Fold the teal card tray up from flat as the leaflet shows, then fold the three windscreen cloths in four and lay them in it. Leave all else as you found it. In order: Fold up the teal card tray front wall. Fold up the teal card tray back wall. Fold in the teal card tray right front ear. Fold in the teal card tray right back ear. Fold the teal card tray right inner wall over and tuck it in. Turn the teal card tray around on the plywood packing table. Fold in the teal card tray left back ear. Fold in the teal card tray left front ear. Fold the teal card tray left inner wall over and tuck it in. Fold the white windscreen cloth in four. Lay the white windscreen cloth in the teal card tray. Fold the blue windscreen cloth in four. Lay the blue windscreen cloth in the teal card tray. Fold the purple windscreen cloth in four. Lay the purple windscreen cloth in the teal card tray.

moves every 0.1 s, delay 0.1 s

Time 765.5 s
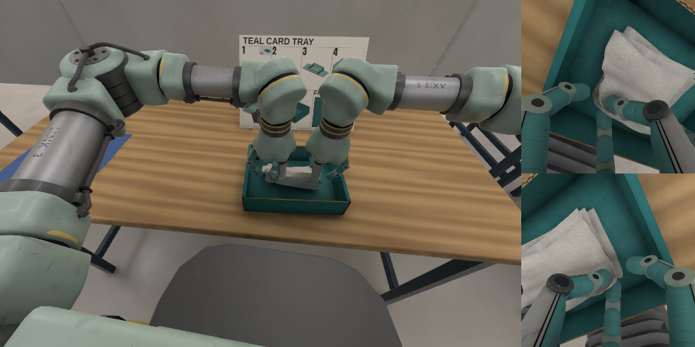C549 R535600337500600509544508411016t500495644i527516647m495510644e599535303 L506600338501600509556492582016t500505644i527484647m493491644e436538333 E509549

L499505495502500500500
R500502497501500500500 L499502497
hold
hold
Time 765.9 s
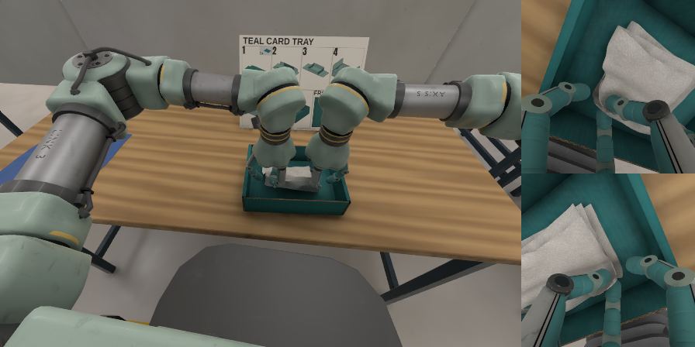C549 R535602336500599510544509411016t500495644i527516647m495510644e600536303 L506602337501599511556491582016t500505644i527484647m493491644e436539333 E509549

hold
hold
Li494504500
hold
Li493504500
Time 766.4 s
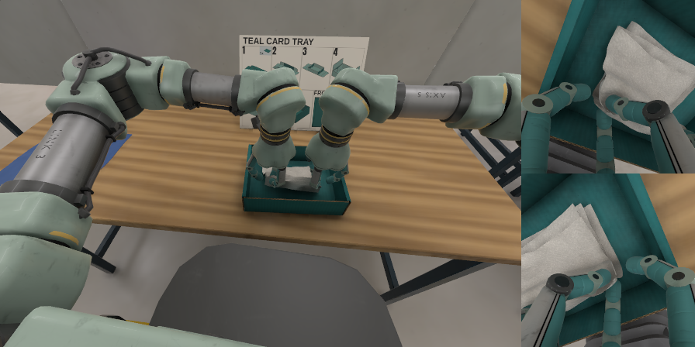C549 R535602336500599511544509411016t500495644i527516647m495510644e600536303 L506602337501599511556491582013t500505644i524486647m493491644e436539333 E509549

Li495503500
hold
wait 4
Ri493496500
hold
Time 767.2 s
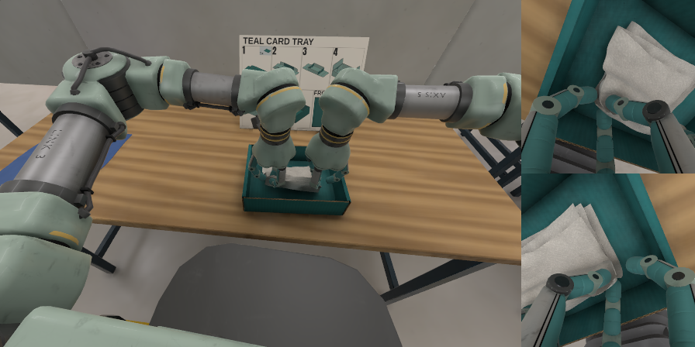C549 R535602336500599511544509411016t500495644i527516647m495510644e600536303 L506602337501599511556491582010t500505644i520489647m493491644e436539333 E509549

Ri493496500
Ri495497500
hold
hold
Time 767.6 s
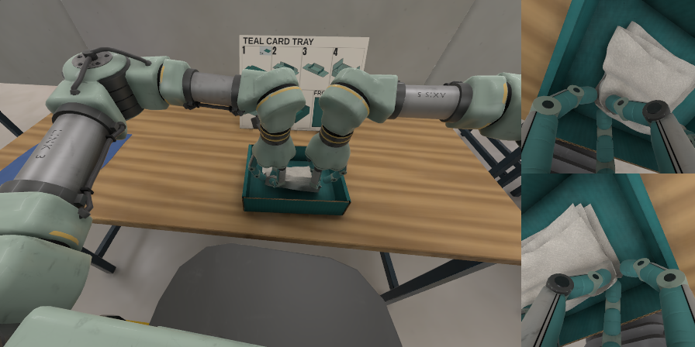C549 R535602336500599511544509411010t500495644i520511647m495510644e600536303 L506602337501599511556491582010t500505644i520489647m493491644e436539333 E509549

hold
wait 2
R500499498 L499500498501500500500
R499500496501500499500 L499501496
R499502494503500499500 L499503494503500500500
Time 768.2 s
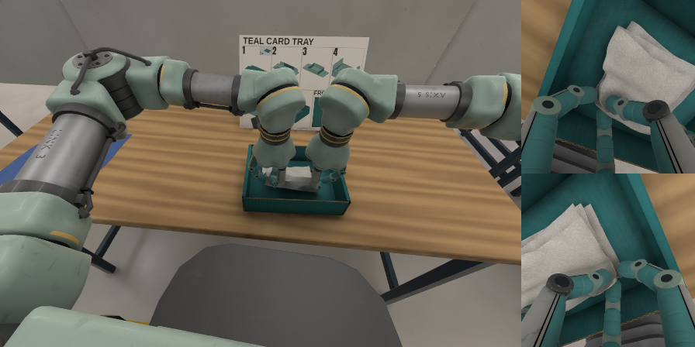C549 R535602336500599511544510411009t500495644i518511647m495510644e600536303 L506602337501599511556490582010t500505644i520489647m493491644e436539333 E509549

R499504492504500499500 L499504492504500500500
R499506493505499500500 L499506492505500500500
R500508493505500500500 L500507493505500500500
R500508496 L500508496
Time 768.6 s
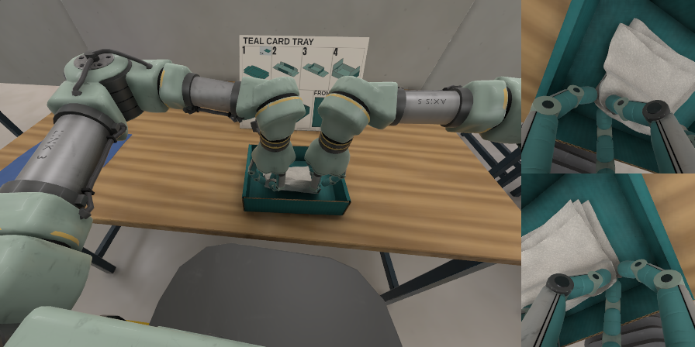C549 R535604334501599515545513412009t500495644i518511647m495510644e601537303 L506604335501599515556487582010t500505644i520489647m493491644e436540333 E509549

R500508498501500500500 L500508499
R500507500 L499507500500500500500
R500505501 L499505501499500500500
hold
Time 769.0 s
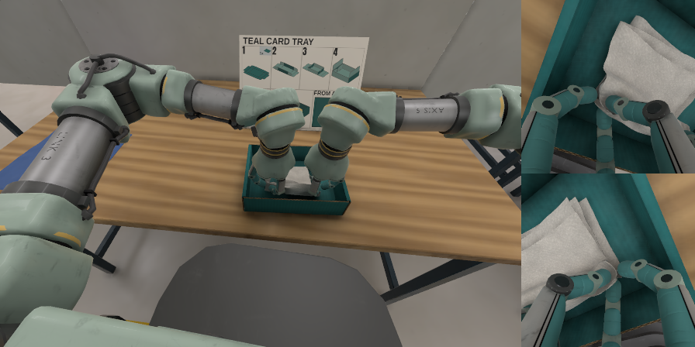C549 R535606334501599516545514412009t500495644i518511647m495510644e601539303 L506606335501599517556486581010t500505644i520489647m493491644e437541333 E509549

hold
hold
R500499499
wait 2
Rt500483503i498499499m487499503 Lt500516503i496502499m488500503
Rt500480504m484499504 Lt500519503i495503499m486500504
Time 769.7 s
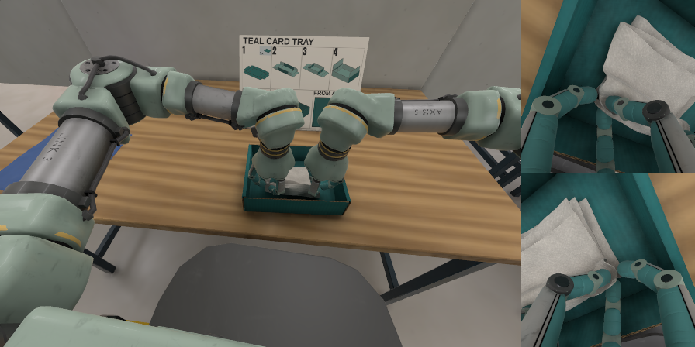C549 R535607334501599516545514412009t500495644i518510647m495510644e601539303 L506607336501599516556487581010t500506644i520489647m493491644e437542333 E509549

R500499499499500500500t500479504i498499500m482500504 Lt500520503m485499504
R499498500t500493501m492502502 L500498500499500500500t500508501i499501500m493498502
Rt500502500m501501500 Lt500498500m500499500
R499498501499500500500t500506499 L500498501t500493498i496502498m508502497
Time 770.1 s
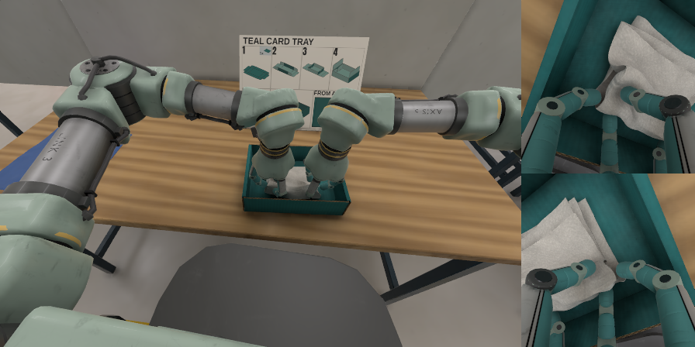C549 R535607334501599515545513412028t500475647i517509647m479509647e601539303 L506607336500599516556487582027t500525647i515491646m480491648e436542333 E509549

R500498501499500500500m504500499 L500498501499500500500t500488496i488507494m516507493
L500498501499500500500t500485493i481511489m521511488
R500497500499500500500 L500498501498500500500t500501501i504497502m497498501
R499497500499500500500 Lt500505503i510494504m491494504
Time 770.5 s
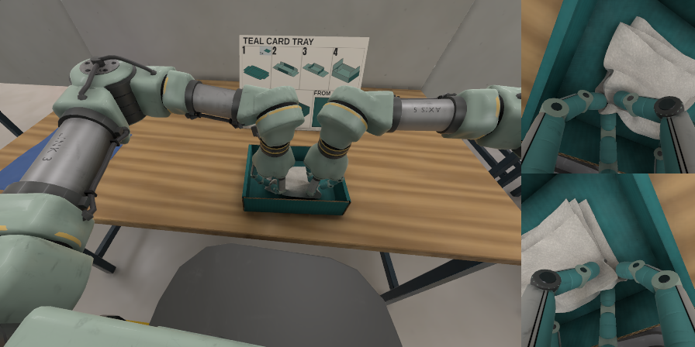C549 R535607334501599514545512411023t500481646i516509647m483510647e601539303 L506607336500599514556488582006t500514644i508496643m491496643e436542333 E509549

R499497500498500500500 L499497500t500506503i511493505m490493505
R499496501 L499496500499500500500t500503501i506497502m495497502
R500494501498500500500 L499493500498500500500t500501500i501499500m499500500
R500491501497500500500 L500491501497500500500t500499500
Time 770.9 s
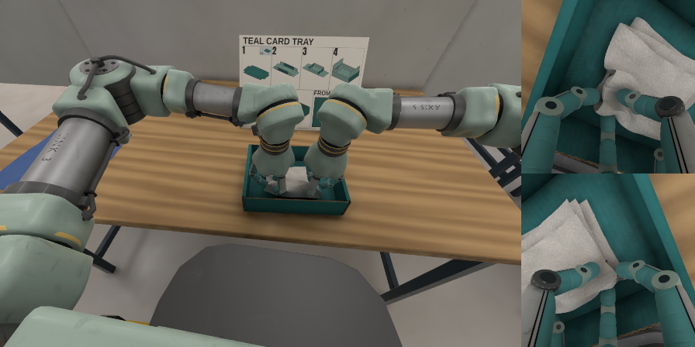C549 R535606335501599512545511411022t500481646i516509647m483510647e600539304 L506606337500599513556489582025t500520647i518490647m482490647e436541333 E509549

R500487500497500500500 L500487501497500500500i499501500m501501500
R499483500497500500500 L500483501497500500500
R499480501497500500500 L500479501497500500500
R500477502497500500500 L500477501497500500500
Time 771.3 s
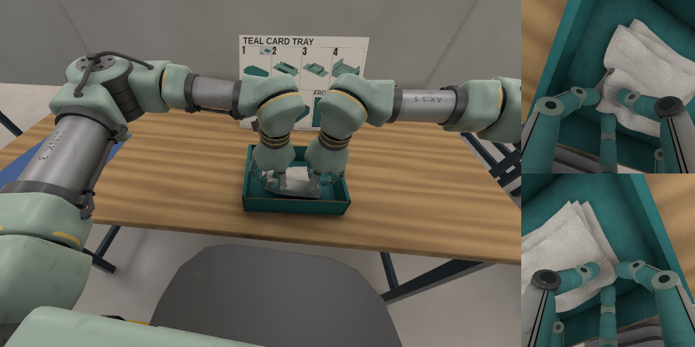C549 R535602335500600509545508411022t500481646i516509647m483510647e600536303 L506603337500600510556492582022t500519647i517491647m483490647e436539333 E509549

R501474502496500500500 L498474502497500500500
R503471503496500500500 L497471503496500500500
R506467504496500500500 L494467505496500500500
R508463505496500500500 L492463506496500500500
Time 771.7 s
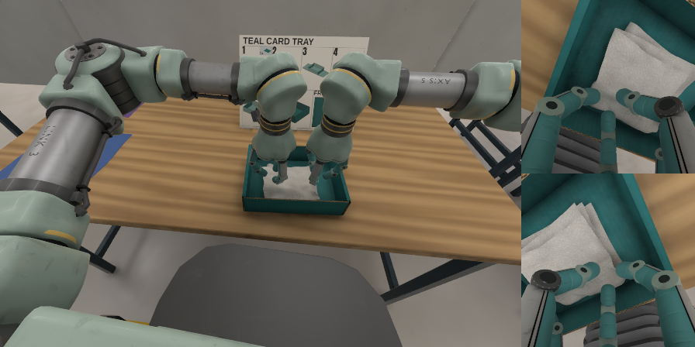C549 R536595336500600506545505411022t500481646i516509647m483510647e599531303 L506595338500600506556495582022t500519647i517491647m483491647e435534332 E509549

R511460506 L489460507496500500500
R512459506497500501500 L488459507
R511463506497500501500 L489464507497500500500
R508471504 L492471505
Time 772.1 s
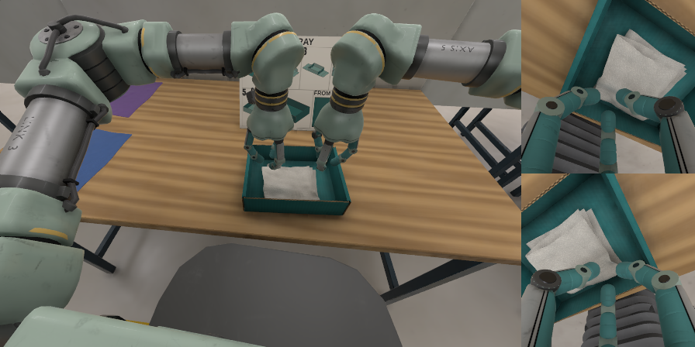C549 R539584338500600502545502411022t500481646i516509647m483510647e599524300 L503584340500600502556498583022t500519647i517491647m483491647e433527330 E509549

R505482502 L495482503
hold
hold
hold
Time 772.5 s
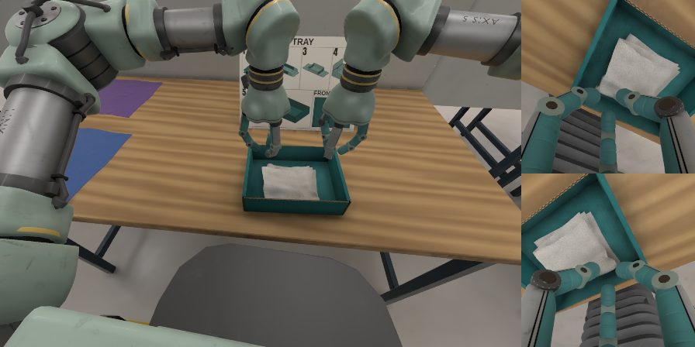C549 R541578339499600500545501411022t500481646i516509647m483510647e599521299 L501578341500600501557499582022t500519647i517491647m483491647e432524329 E509549

hold
hold
B500503500
B500509500
B500517500
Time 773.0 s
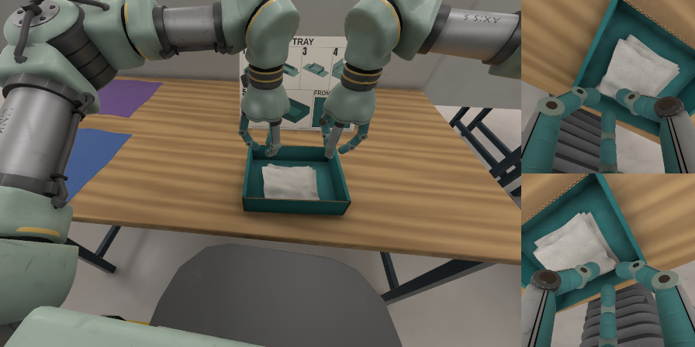C549 R540578339499600500545501411022t500481646i516509647m483510647e598521300 L501578341500600501557500583022t500519647i517491647m483491647e431524329 E509549

B500524500
B500531500
B499537500
B499543500
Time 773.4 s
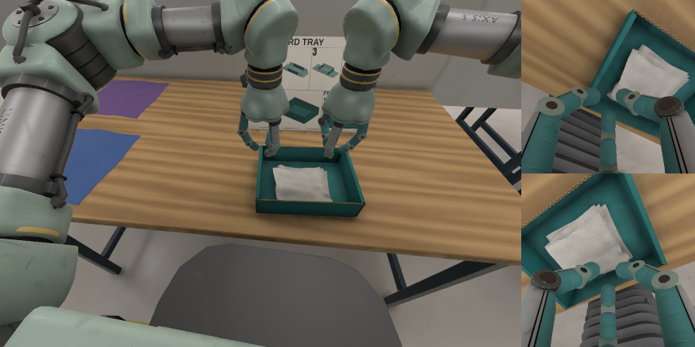C549 R536579341499600500545501411022t500481646i516509647m483510647e594522301 L496579343500600501556499583022t500519647i517491647m483491647e427524330 E509549

B499549500
B500555500
B499560500
B499565501
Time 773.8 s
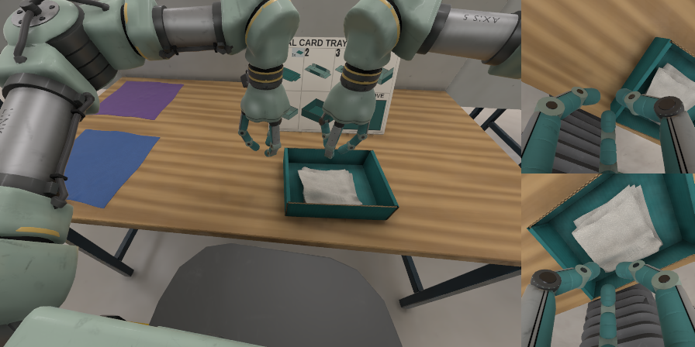C549 R538579340499600500545501411022t500481646i516509647m483510647e596522301 L498579342500600501556499583022t500519647i517491647m483491647e428525329 E509549

B499569501
L498498498500500500500 B500572500
B499575500
B499577500
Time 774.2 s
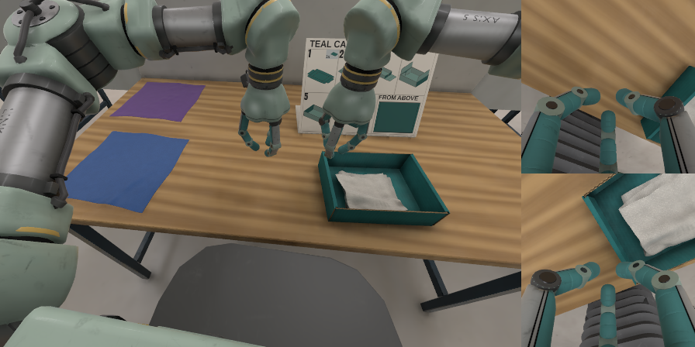C548 R534579341499600500544501410022t500481646i516509647m483510647e592522301 L494579344500600501557500582022t500519647i517491647m483491647e425524332 E509549

L499499499 B499579501
B499580500
B499580501
B499580500
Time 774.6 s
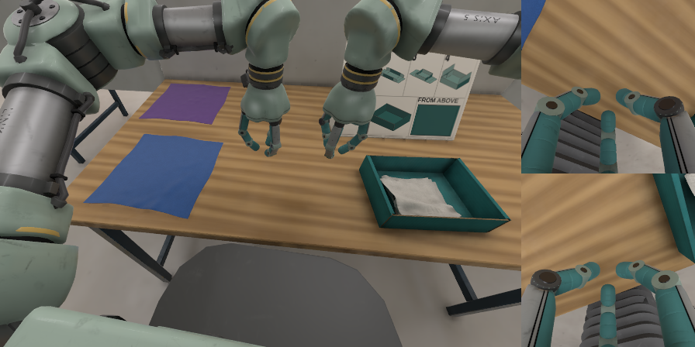C549 R533579338500600500544500410022t500481646i516509647m483510647e591522298 L493579341500600501557500582022t500519647i517491647m483491647e424525329 E509549

B499579501
B499578500
B499575500
B499572500
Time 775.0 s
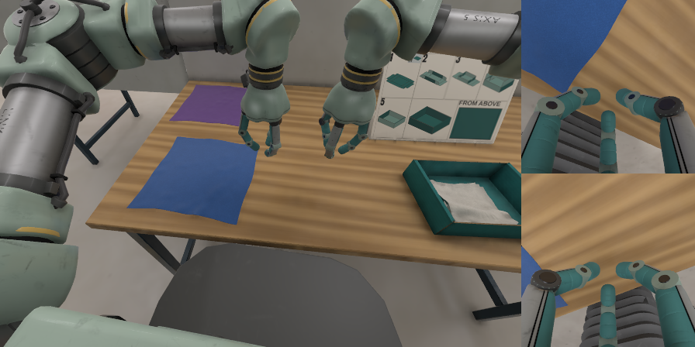C549 R535574338500600500544500410022t500481646i516509647m483510647e594518298 L495574340500600501557500582022t500519647i517491647m483491647e427520329 E509549

B499568500
B499564501
B500560500
B500555500
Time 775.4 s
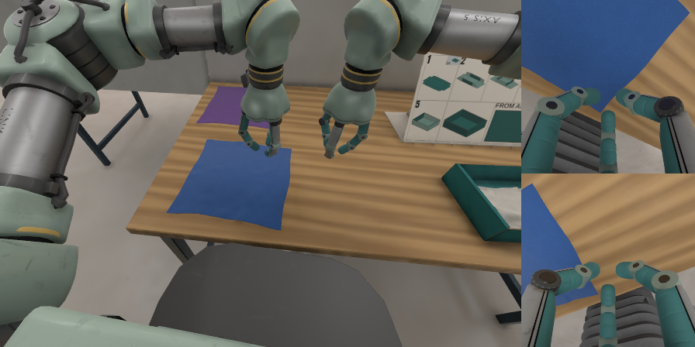C549 R535578338500600500545500411022t500481646i516509647m483510647e594521299 L495578340500600501556500583022t500519647i517491647m483491647e427524327 E509549

B500550500
B499544501
R501499498500500500500 B499537500
B499530500
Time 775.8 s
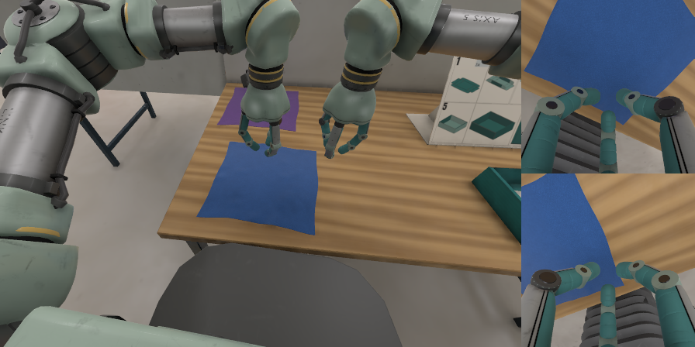C549 R539579341500600500545500411022t500481646i516509647m483510647e599522302 L500579343500600500556499583022t500519647i517491647m483491647e431525330 E509549

B500523500
R503499499 B500517500
B500510500
hold
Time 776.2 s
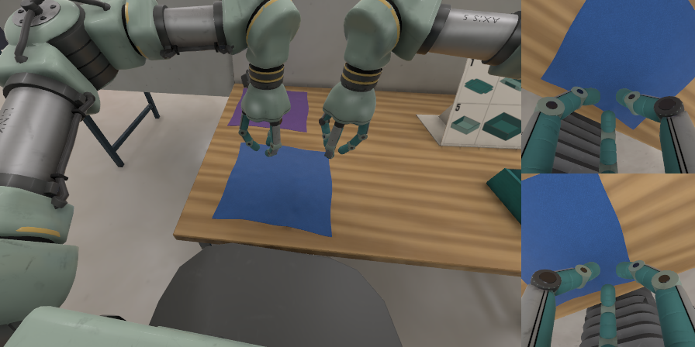C549 R541581339500600500545500411022t500481646i516509647m483510647e600524299 L501581341500600500556500583022t500519647i517491647m483491647e433526328 E509549

hold
hold
R503501499t500493500i507504500m493504500 L496501501t500507500i506496500m494496500
R503504500500501500500t500490500i509505500m492505500 L490504504500501500500t500510500i509495500m491495500
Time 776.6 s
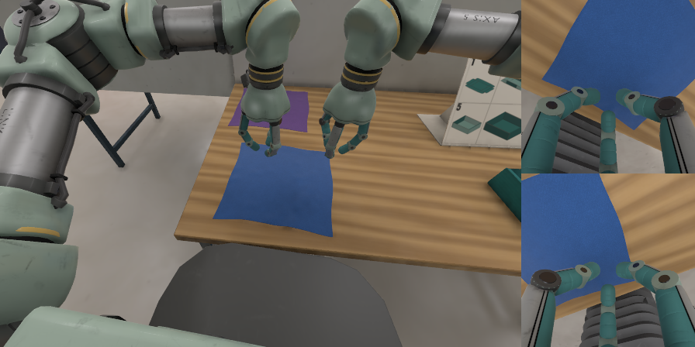C549 R542581338500600500545500411024t500479646i517510647m483510647e600524299 L502581340500600501556500583024t500520647i517490647m483490647e433526327 E509549

R507509500500502500500 L480509508
R512515501500503500500t500496500 L473514511500502500500
R515520501500504500500m498501500 L468519514500503500500i502499500m498499500
R516524501500504500500 L467523514500504500500
